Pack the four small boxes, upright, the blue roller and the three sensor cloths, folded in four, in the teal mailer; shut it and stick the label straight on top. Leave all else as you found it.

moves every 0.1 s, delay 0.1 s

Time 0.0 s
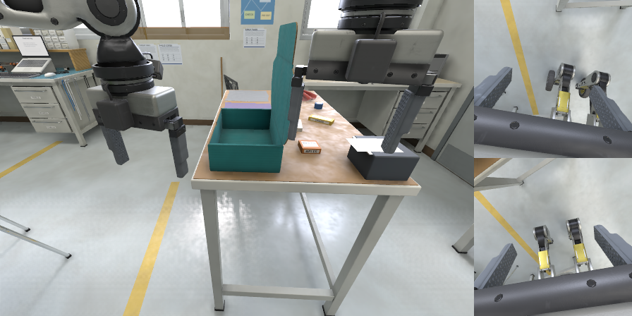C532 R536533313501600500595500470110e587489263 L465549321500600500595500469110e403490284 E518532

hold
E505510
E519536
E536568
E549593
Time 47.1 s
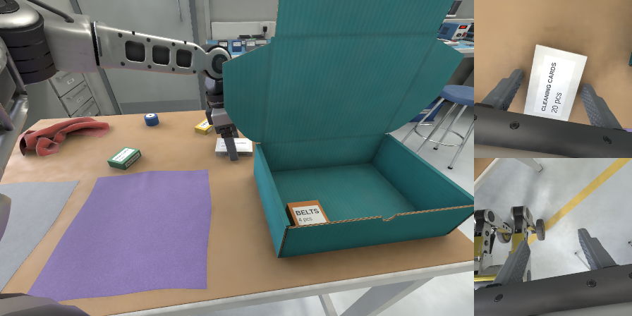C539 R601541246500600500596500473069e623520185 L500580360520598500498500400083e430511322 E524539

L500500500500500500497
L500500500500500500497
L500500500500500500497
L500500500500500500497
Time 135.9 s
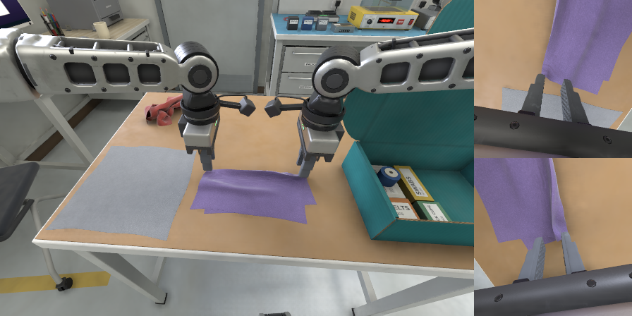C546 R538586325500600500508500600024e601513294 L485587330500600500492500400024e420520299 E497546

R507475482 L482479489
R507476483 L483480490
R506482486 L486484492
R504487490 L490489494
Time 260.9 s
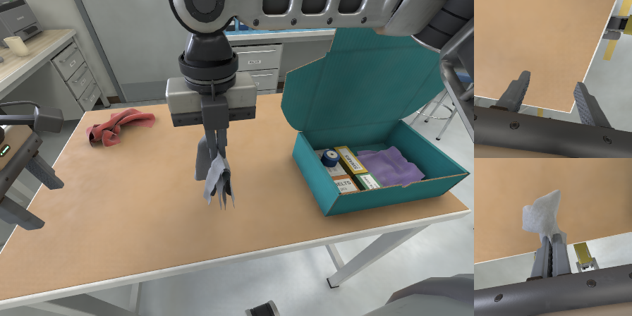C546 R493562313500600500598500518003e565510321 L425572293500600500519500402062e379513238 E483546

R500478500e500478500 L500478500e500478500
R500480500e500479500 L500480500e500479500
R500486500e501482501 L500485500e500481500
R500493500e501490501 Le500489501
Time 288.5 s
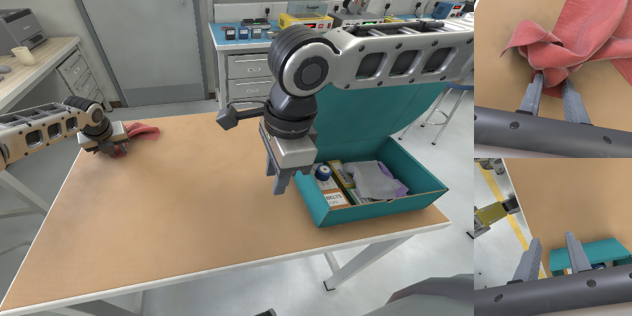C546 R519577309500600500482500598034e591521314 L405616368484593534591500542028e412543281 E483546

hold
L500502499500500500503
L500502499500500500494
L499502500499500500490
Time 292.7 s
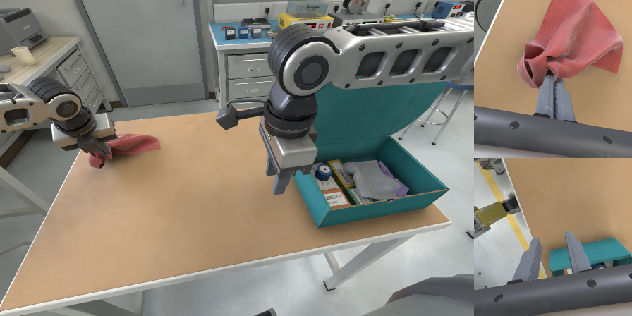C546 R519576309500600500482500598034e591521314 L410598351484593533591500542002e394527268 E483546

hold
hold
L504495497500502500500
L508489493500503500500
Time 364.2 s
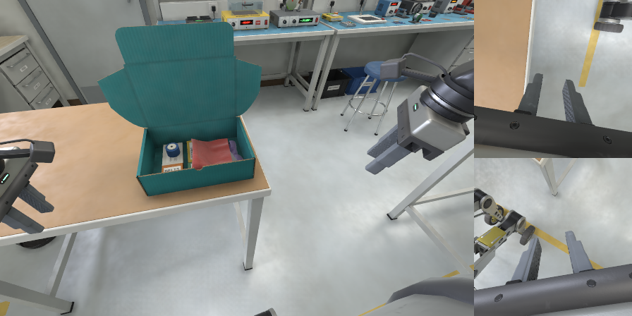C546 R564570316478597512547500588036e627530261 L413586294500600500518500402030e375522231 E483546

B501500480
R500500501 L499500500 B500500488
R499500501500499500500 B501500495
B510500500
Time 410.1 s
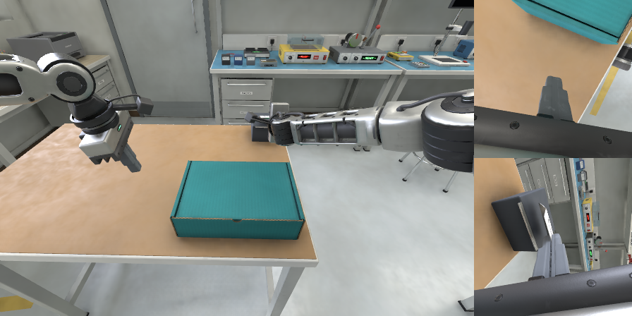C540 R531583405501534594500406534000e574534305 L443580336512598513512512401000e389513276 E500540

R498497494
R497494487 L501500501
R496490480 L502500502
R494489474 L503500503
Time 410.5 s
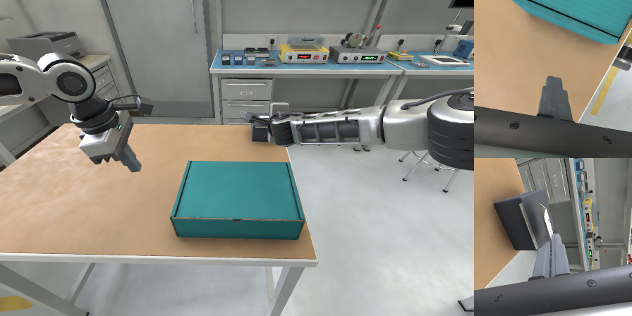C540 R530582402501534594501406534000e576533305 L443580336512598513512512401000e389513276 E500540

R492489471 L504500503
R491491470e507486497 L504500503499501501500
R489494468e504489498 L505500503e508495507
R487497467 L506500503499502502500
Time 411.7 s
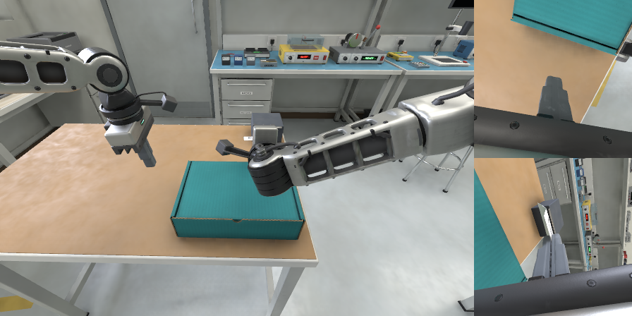C540 R516576361501534594501406534000e579526303 L450581340506600506505506400000e399510286 E500540

R485503473 L516502507498503502500
R485503473e480504504 L516502507498503503500
R485503472 L516501507498502503500e521497512
R486503473500500499500 L516501507498502502500
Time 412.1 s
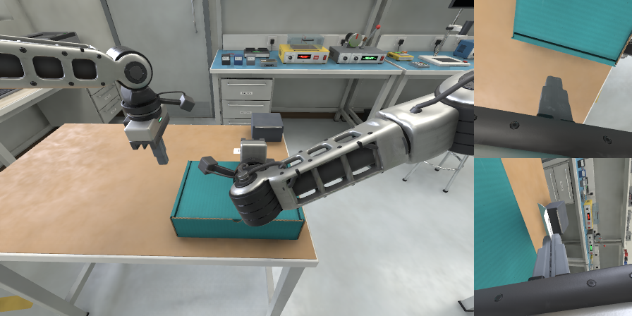C540 R508576347502535594501406535000e572527305 L458581343502600502500502400000e407510291 E500540

R489504478 L516501507499502501500
R492508483 L516503506499501501500
R495508488 L516503506
R498509491 L516503506
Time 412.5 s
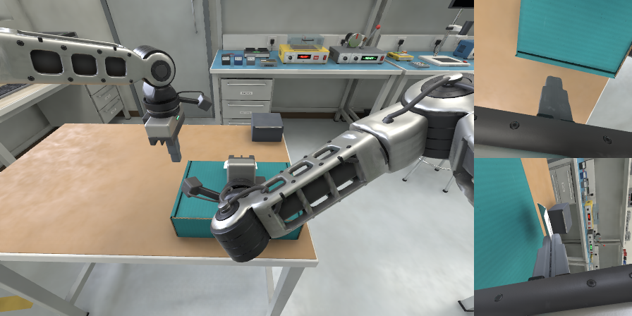C540 R504579338502535594501406535000e564530307 L464582346500600500498500400000e416511296 E500540

R499508494 L512502505
R499506496 L509501503
R499503498
hold
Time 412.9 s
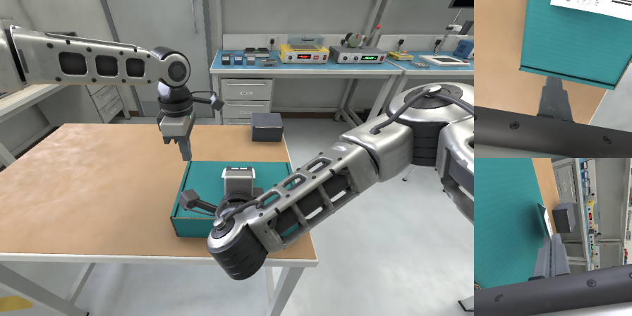C540 R502582334502535594501406535000e562533307 L470583348500600500498500400000e421512299 E500540

L500500501
hold
L501500500
R500502500 L505501500
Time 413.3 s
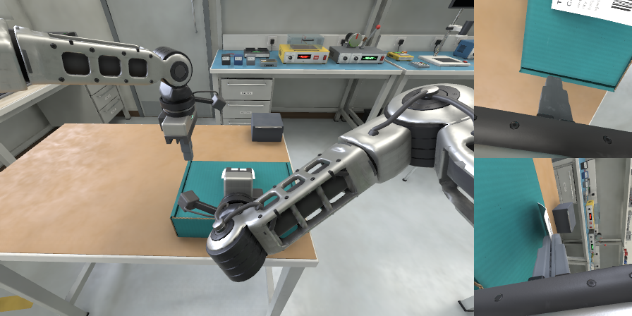C540 R502583334502535594501406535000e562534307 L471583349500600500498500400000e421512299 E500540

R500504499 L511501499
R500506499 L519502499
R500507498 L524503500e519500506
R500508497 L525504500e521500506
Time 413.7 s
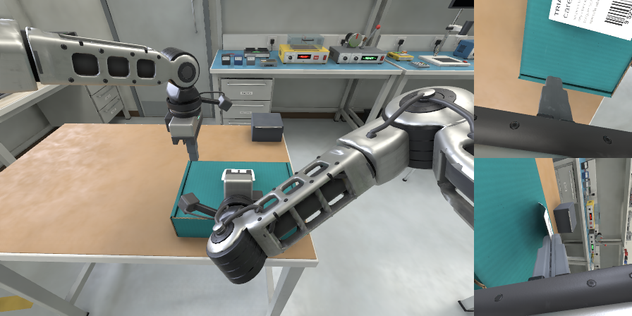C540 R502584333502535594500406535000e562535307 L476583348500600500498500400000e424512300 E500540

R500507497 L525505499
R500506497 L526505499
R500506497 L526505500
R501507497 L525506500
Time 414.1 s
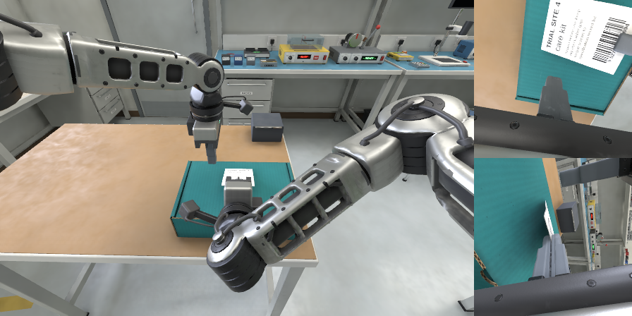C540 R502587332502535594501406535000e561537307 L487586348500600500498500400000e434514303 E500540

R500507496 L523506500
R500507497 L518508499
R500507498 L513511499e513505502
R500507498 L511512500e512506502
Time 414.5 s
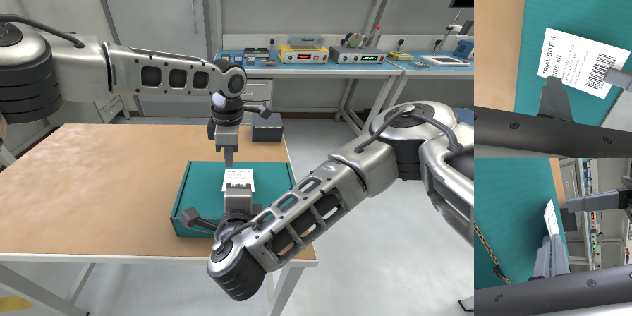C540 R502590331502535594501406535000e560539307 L496588348500600500498500400000e442517305 E500540

R500507497 L511511500e511505501
R500506498 L509509500
R500504499 L507507500
hold
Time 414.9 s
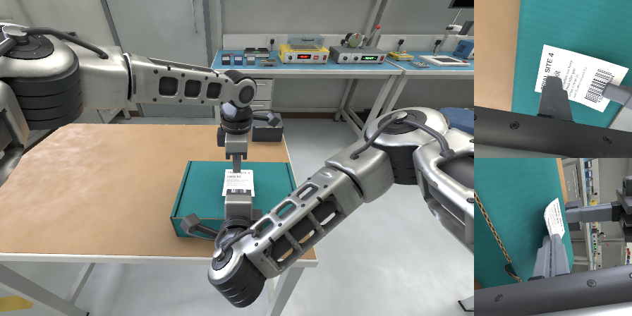C540 R502593330502535594501406535000e559541306 L501593348500600500498500400000e447519305 E500540

R500501500
L500500500
hold
hold
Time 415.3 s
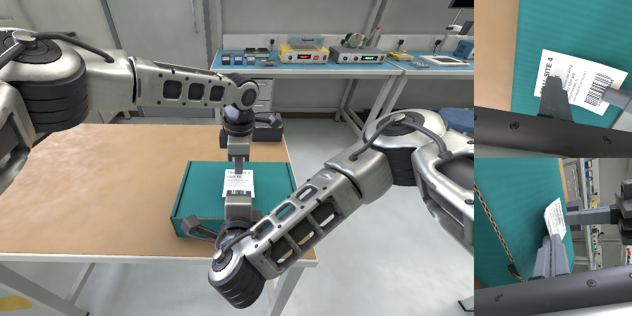C540 R502594330502535594501406535000e559542306 L502594348500600500498500400000e448520305 E500540

L500503500
L500506500
L500507500
L500506500
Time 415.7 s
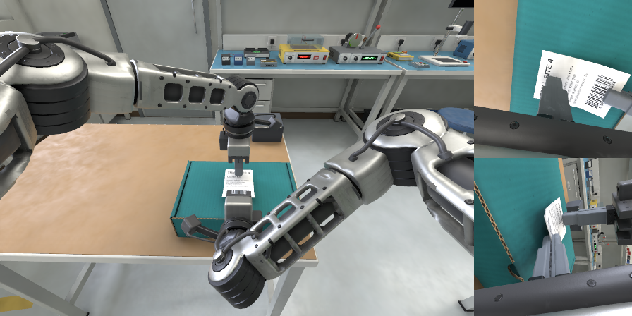C540 R502594330502535594501406535000e559542306 L502596348500600500498500400000e448521305 E500540

L500504500
hold
hold
hold
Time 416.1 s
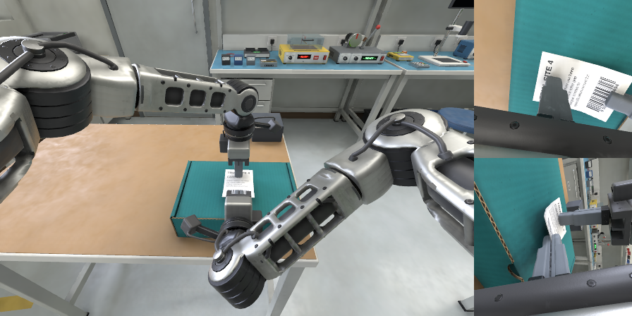C540 R502594330502535594501406535000e559542306 L502597348500600500498500400000e448522306 E500540

L500501500
L500502500
hold
hold
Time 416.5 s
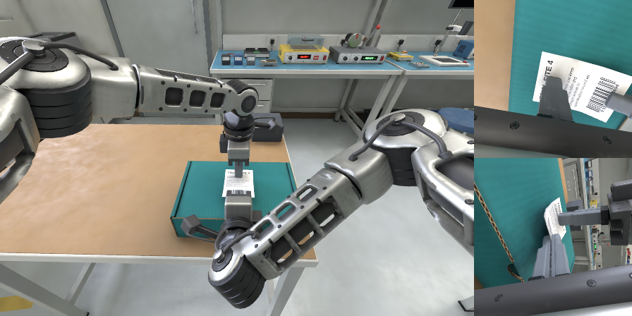C540 R502594330502535594501406535000e559542306 L502598348500600500498500400000e448522306 E500540

L500502500
L500503500
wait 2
R500499500500500500512
R500497501500500500513
R500497501
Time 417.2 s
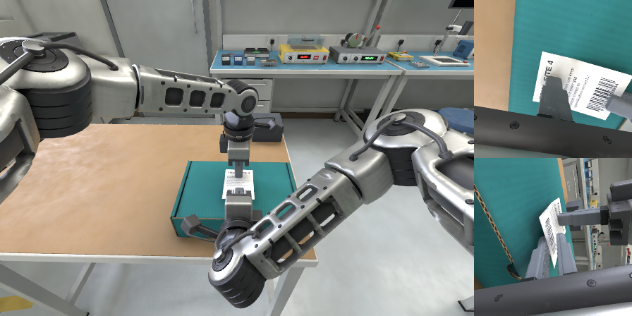C540 R502594330502535594501406535013e559542306 L502598348500600500498500400000e448522306 E500540

R500498500
R500498497
R500498493
R499498489
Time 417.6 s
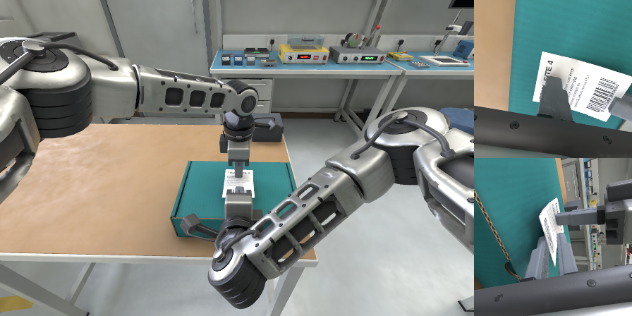C540 R502592329502535594501406535013e559541306 L502598348500600500498500400000e448522306 E500540

R499497487
R500497487
R500497489e494500500
R500499494e495499500
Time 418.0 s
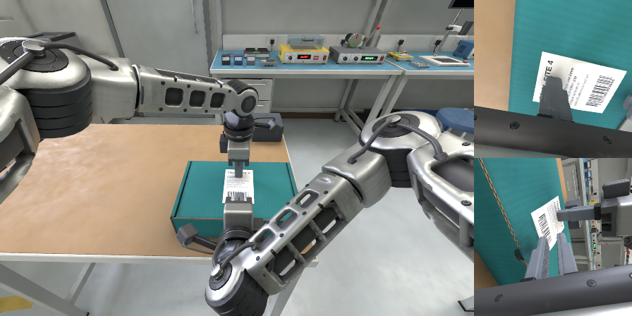C540 R502591323502535594501406535013e558543306 L502598348500600500498500400000e448522306 E500540

hold
R500500500
hold
R501500501500500500503
R507500502
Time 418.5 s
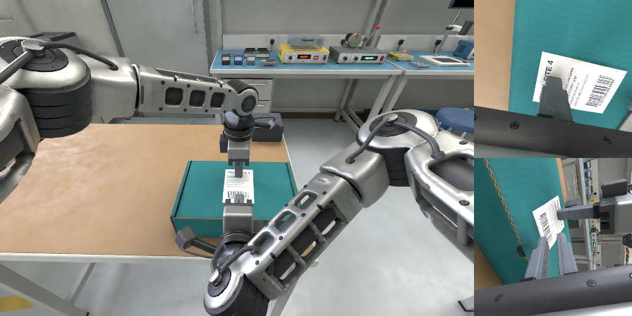C540 R502591322502535594501406535013e556542306 L502597348500600500498500400000e448522306 E500540

R515499502500500500505
R524498503
R530497504500500500505 L500503500500501500512
R533496504e530486497 L500503497501501500500
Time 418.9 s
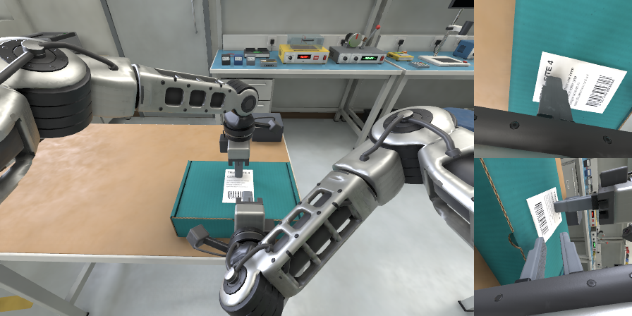C540 R507590323502535594501406535021e563540306 L503597348500600500498500400000e448522306 E500540

R533497504500500500505e530486495 L500503495502500500516
R533497505e531486493 L499503493
R534496506499501500505e536486491 L499503494500500500509
R535495509e546491484 L499503493
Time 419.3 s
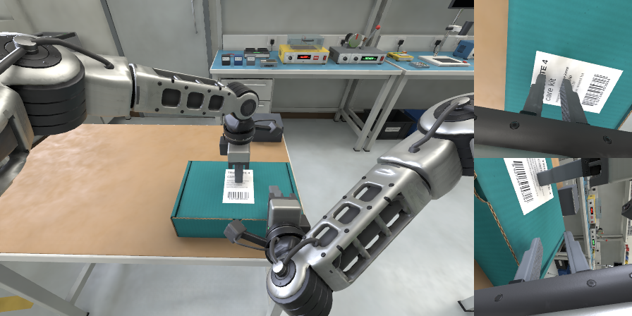C540 R523589325502534594501406534031e577535304 L503598347500600503498503400022e446521305 E500540

R536494511498500500505e553496475 L499503493500500500511
R536493512e556496469 L500503493
R535493513498500500506e554499463 L500503492499500500510
R536494513498500500500e549501458 L500503493
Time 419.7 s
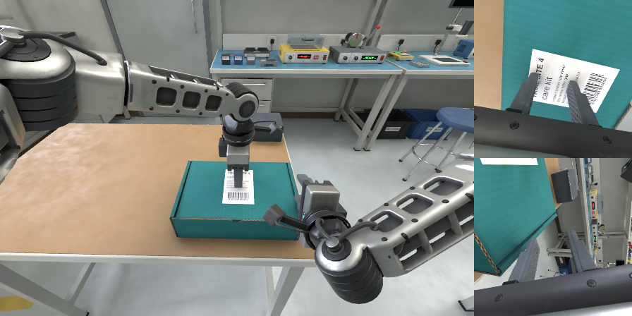C540 R537586328502537593501407536041e599531294 L502597345500600503498503400042e445519305 E500540

R536493512498500500505e547503453 L499503493500500501510
R536493512498499500500e540505450 L499503493
R536493513498500500505e532503452 L500503494500500500510
R536493513498500500500 L500503493
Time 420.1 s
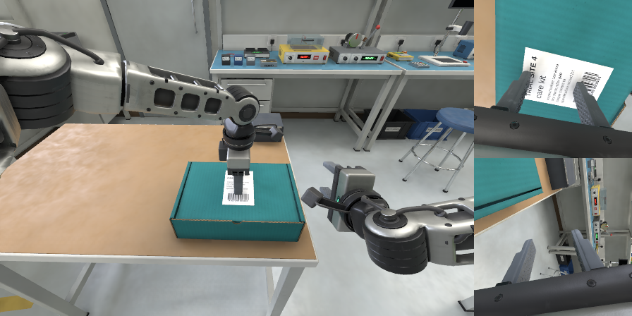C540 R553583334502539592501408539052e619532274 L502598342500600503498503400061e444518305 E500540

R535493512498500500503 L500503494500500500507
R529494509 L500503494
R520496507499500501500 L500503495
R510498504
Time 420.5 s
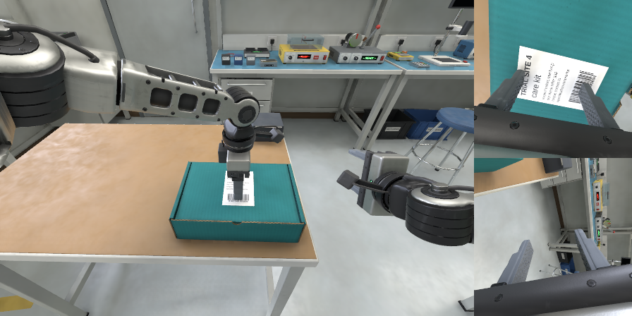C540 R569580340502542591500409542060e627532257 L502597339500600502498502400077e443518305 E500540

hold
hold
R500500500
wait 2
L500498499
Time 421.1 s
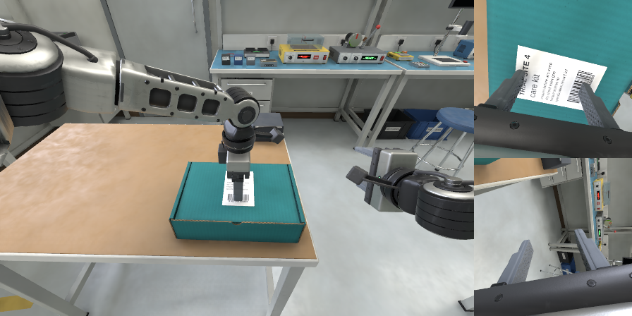C540 R572579341501543590501410543060e628532254 L502597339500600502498502400077e443517305 E500540

L499493498500501500463
L494490500
L489492501500500500460
L487497501500500500460
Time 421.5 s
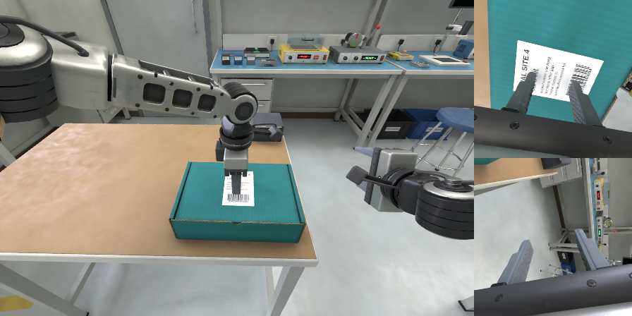C540 R572579341502543590501410543060e628532254 L501595338500600502497502400047e441516304 E500540

L488501500e491495498
L492505501
L497507501
L500508500
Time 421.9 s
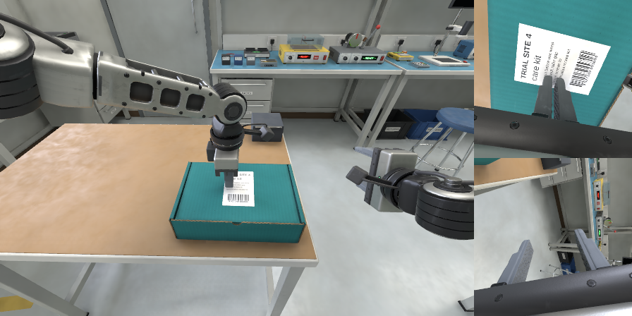C540 R572579341502543590501410543060e628532254 L496596338500600502497502400005e438515304 E500540

L500507500
L500504500
L500503500500500500513
hold
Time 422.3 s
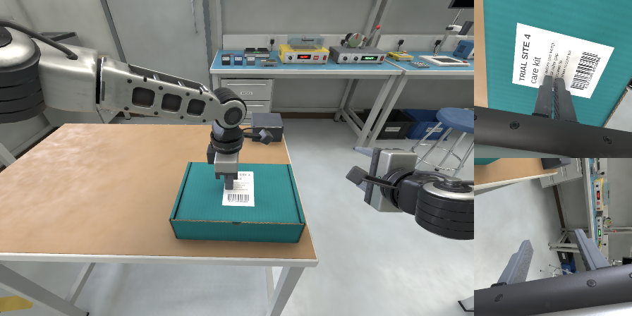C540 R572579341502543590501410543060e628532254 L496598339500600502497502400005e438516304 E500540

hold
hold
L500503500500500500513
hold
L500503499500500500513
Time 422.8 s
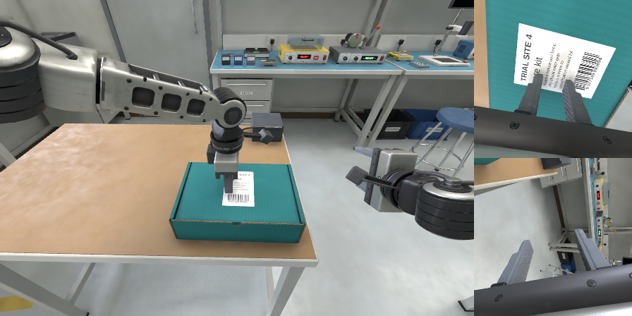C540 R572579341502543590501410543060e628532254 L496598339500600503497503400030e438516304 E500540

hold
L500503498499500500514
hold
L500503499500500500513
